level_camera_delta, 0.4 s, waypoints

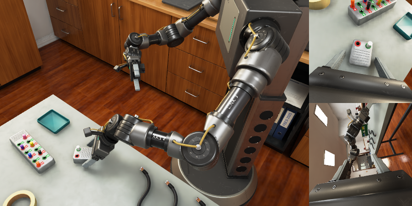R -52 719 902, 16 -1 -99, 1 100 -1, 68. L -228 844 604, -64 77 0, -1 0 100, 86. Camera 864, 2 68 73, 100 -3 0

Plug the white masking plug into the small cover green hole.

R500500500 L503484500
